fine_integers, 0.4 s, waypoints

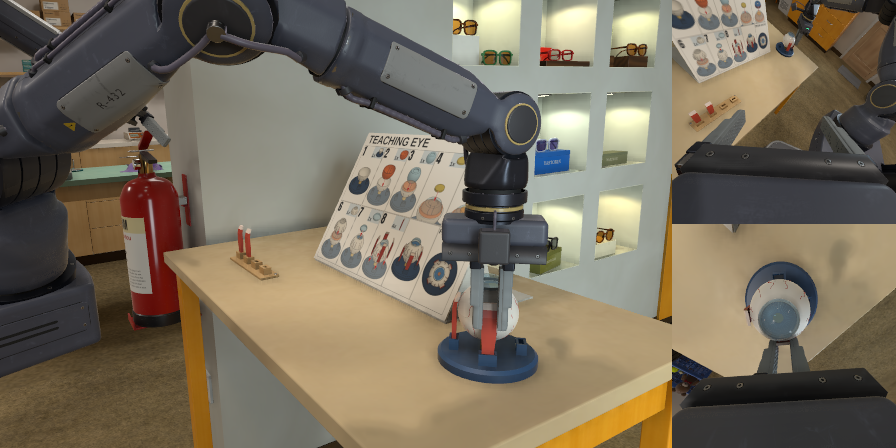R 400 -634 856, -2 0 -100, 42 -91 -1, 16. L 370 30 1072, 1 -82 -57, -92 -23 31, 110. Base. Camera -157 -869 1103, 75 63 -22, 63 -77 -3
39953,-63433,85585,-30642,-6829,261,1643,37029,3038,107152,18835,-12391,6665,11000,0,0,0

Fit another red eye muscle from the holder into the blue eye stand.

39905,-63477,85000,-30650,-6657,160,1022,37036,3023,107140,18826,-12393,6681,11000,4,40,0
